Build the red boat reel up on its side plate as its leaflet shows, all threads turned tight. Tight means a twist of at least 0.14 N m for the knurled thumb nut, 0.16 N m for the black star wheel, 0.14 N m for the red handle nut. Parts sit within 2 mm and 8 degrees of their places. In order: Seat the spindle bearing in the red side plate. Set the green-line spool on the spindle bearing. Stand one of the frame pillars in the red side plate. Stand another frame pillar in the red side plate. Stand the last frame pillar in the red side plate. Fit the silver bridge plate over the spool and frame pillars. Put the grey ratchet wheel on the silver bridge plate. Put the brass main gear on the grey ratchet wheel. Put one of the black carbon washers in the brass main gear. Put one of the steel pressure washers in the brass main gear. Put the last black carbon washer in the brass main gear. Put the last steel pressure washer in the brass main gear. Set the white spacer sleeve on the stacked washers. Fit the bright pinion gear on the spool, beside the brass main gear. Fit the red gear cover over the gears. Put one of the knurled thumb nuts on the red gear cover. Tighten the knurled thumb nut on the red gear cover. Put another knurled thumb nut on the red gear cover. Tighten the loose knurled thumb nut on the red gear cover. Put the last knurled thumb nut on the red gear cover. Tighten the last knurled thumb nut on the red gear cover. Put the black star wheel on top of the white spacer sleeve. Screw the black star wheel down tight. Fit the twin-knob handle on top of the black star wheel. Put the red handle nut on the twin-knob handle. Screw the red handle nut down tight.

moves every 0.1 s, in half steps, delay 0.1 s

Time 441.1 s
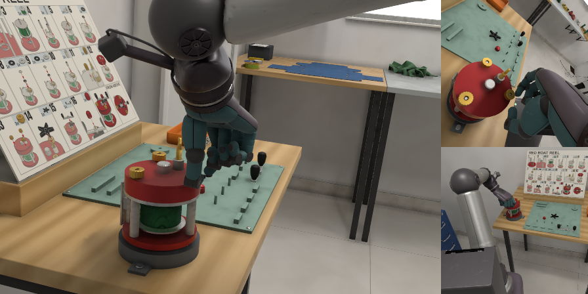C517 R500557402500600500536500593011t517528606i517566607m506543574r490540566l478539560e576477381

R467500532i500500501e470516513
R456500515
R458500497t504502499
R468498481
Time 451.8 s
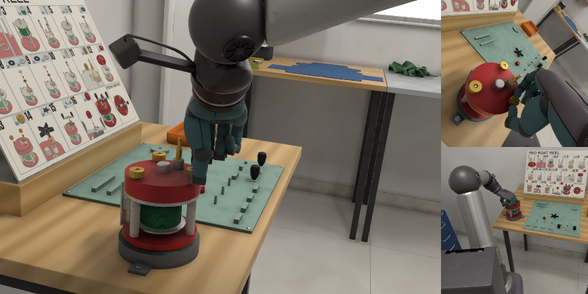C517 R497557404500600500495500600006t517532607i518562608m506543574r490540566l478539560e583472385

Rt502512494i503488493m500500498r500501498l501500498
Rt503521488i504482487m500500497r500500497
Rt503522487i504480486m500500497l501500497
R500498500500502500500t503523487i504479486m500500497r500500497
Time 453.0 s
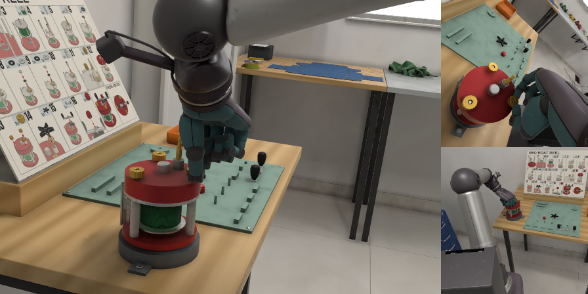C517 R498557404500600501531500595000t513536605i519558607m507543565r490541558l479540553e576477382

R497498500500552500500t510519487m500501499r500501499l500501499
R497498500500550500500
R496498501500542500500
R497496503499534499500m500501499r499501499l500501499
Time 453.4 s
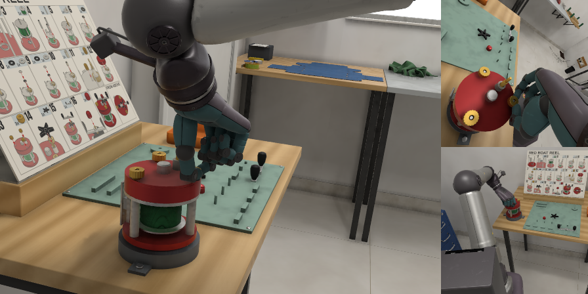C517 R498557404500600501555499584000t513536605i519558607m507544563r490542557l478541551e570481381

R497496503497526500500
R494496506499522501500t507518488r499501499
R490496510499518501500
R490494510500520500500
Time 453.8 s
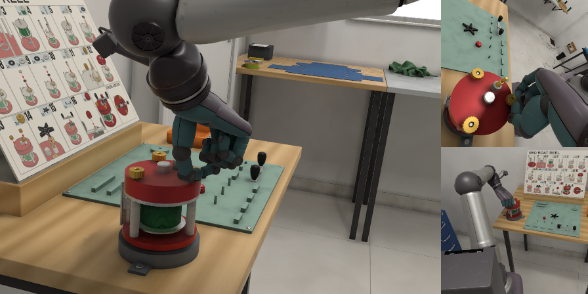C517 R498557402500600500566500575000t515539604i519555606m507545562r490542556l478542551e567483380

R490494510500528500500t506520488i504480487r500501500
R490494510500536500500
R490494510500530500500
Rt508517488i505479486
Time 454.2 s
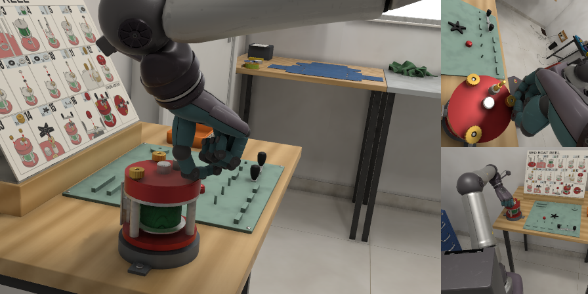C517 R499557403500600500576500565000t513544603i519553606m507545562r490543556l478542551e565485381

R489496508500510500500
hold
Rt509518486i505478484
hold
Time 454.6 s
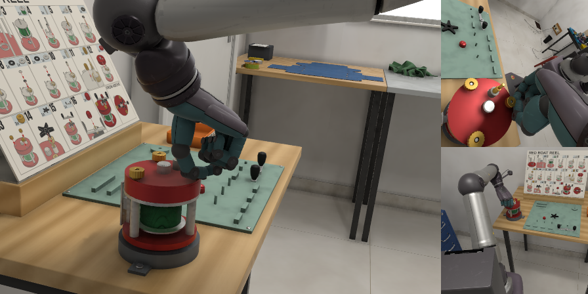C517 R499557403500600501580499560000t512544604i519552607m507545562r490543556l478542551e563487381

R499500501t509519486
Ri505478483
Ri505478483
Rt509519484i505478482
Rt510518485i505479482
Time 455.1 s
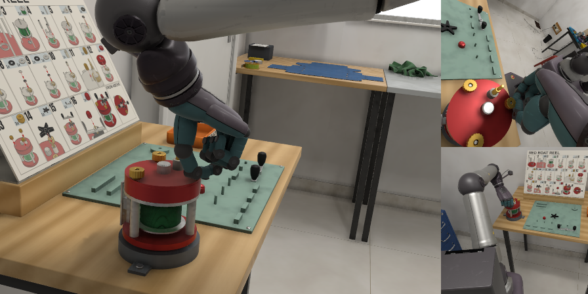C517 R499557403500600501581499559000t512548604i520549606m507545562r490543556l478542551e564486381

Rt510517486i505480483
Rt509516486i505481484
Rt507506492i503489491m500500502r500499502l500499501
Rt505490500i501506499m500499507r500499503l501498505
Rt500477502i499519502m500499510r500498508l500499506
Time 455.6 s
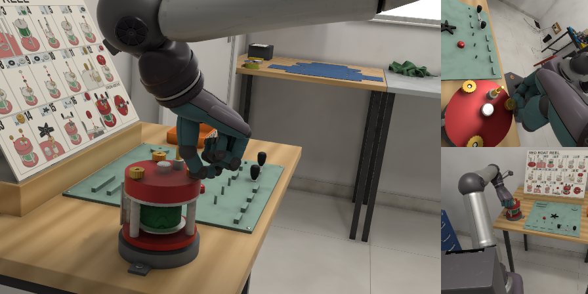C517 R500557403500600500581500559000t511551603i520548606m507545563r490543557l478541551e564486381

Rt502477504i499521503r500498507l501498507
Rt503482504i499518503m500500506
Rt505492502i499505501r500499503
Rt504498500i499499500
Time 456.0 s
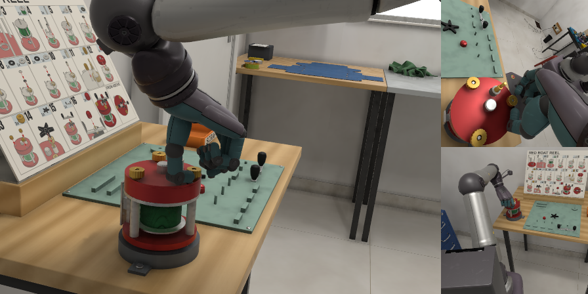C517 R498557403500600501580500560015t513527606i519570608m507544573r490540565l479539559e563487381

Rt504500500
Rt501501500i499498500
R503500503500496500500
R497498506500472500500i500499500
R493496510500446500500t500501500i499499499
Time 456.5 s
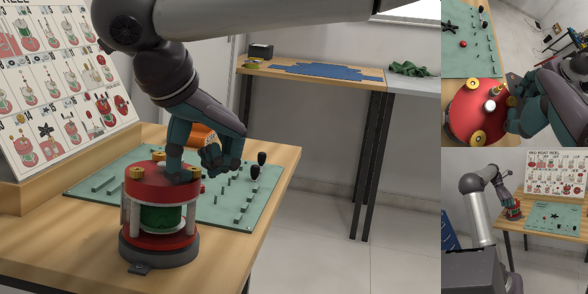C517 R498557403500600501580499560014t517527607i518568608m507544574r490540566l479539559e563486381

R491496508499424501500i500499499
R496496507500414500500
R499496504500410500500
R501498504500408500500
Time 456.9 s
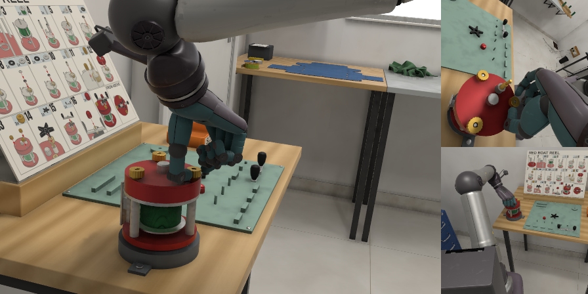C517 R497557404500600500557500582013t517528607i518567608m507544574r490540566l479539559e569482380

R501498501500408500500
R503498503501414501500
R501498501501436501500
hold
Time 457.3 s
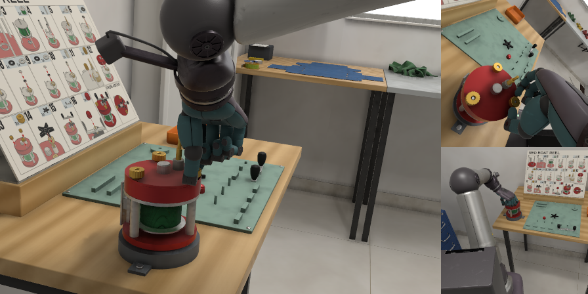C517 R497557404500600500512500599013t517528607i518567607m507544574r490540566l479539559e579475382

hold
hold
hold
hold
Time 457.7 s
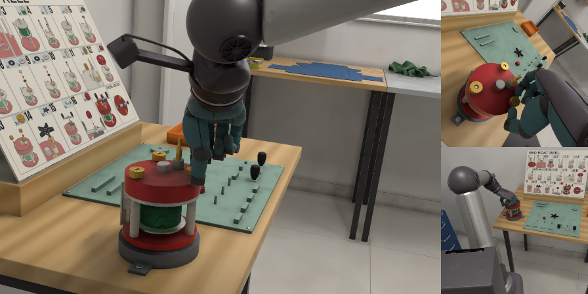C517 R497557404500600500496500600013t517528607i518567607m507544574r490540566l479539559e583473383

hold
hold
R503498503
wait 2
Rt500501499i500499499
R503500503499498499500t501506498i501494498m500500498r500501498l500501499
Rt500504500i500496500m499500500r500501500l500500501
Ri500496501r500500501l500500501
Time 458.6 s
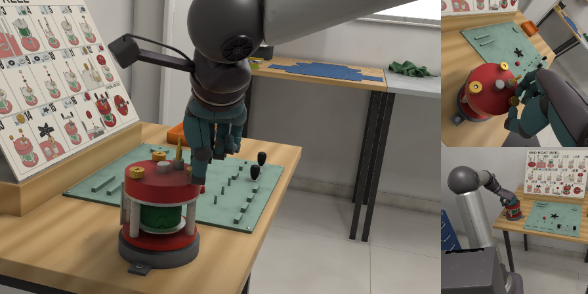C517 R497557404500600500495500600008t517531605i518563606m507544573r490540565l478539559e583473384

Rt500497501i500497502m500500501
Ri500496500
Rt501503498i501496498r500500499l501500499
R501498501t501514494i502489493m500500497r500500497l501501498
Rt502522489i504482488l501500497
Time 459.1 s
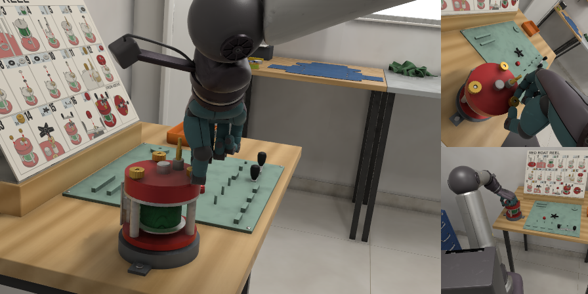C517 R497557405500600500495500600008t517529606i518560608m506544574r490540566l478539560e583472384

R501498501499502501500t503522488i505481487m500500497r500500497
R501496501499516501500t503522487i504479486m500500497r500500497l501500497
R501496501500530500500i505479487m500500497r500500497
R501496501500544500500m500500497r500500497l501500498
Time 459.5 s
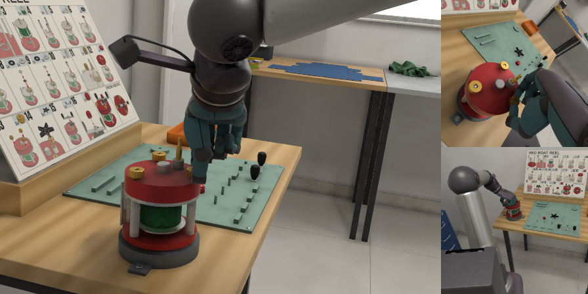C517 R497557404500600499496501600003t517533605i518559607m506544570r490540562l479539557e583473384

R501498501500550500500t504522487i504479486m500500497r500500497l500500498
R497498503501552501500
R497498503500552500500m500500497r500501497l500500498
R497498503500552500500
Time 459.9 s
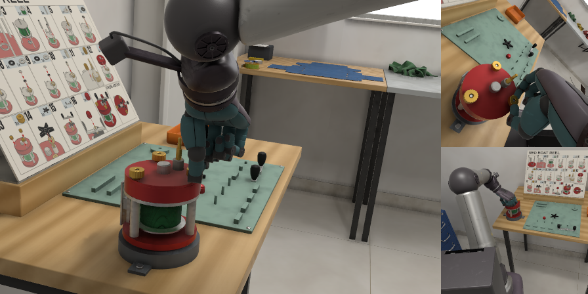C517 R498557404500600500520500598002t516535606i519558607m507544567r490540559l479539554e578476381

R497498503500552500500m500500497l500501498
R497496503500552500500
R497498503500552500500m500501498r500501499
R499498504500554500500
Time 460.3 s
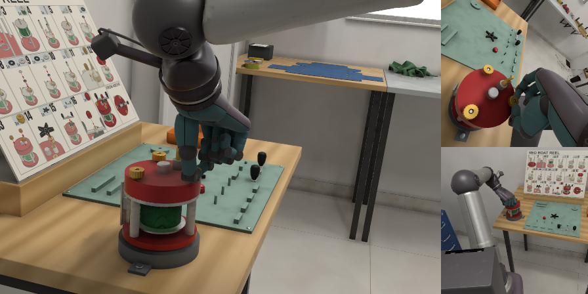C517 R497557404500600500546500589000t513536605i519558607m507544563r490541557l479540552e572480380

R499496504499554501500t509520487r500501499l500501500e458530511
R499496504497554500500
R497496506497550500500
R497496506499538499500t511520487i504481487r499502499l500501499
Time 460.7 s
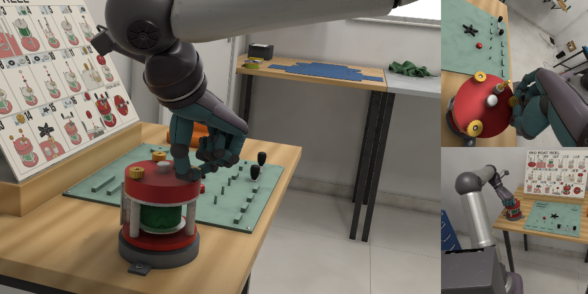C517 R497557403500600500569500573000t511536605i519558607m507545562r490542556l478541551e566484380

hold
hold
hold
Rt507521486i505479486
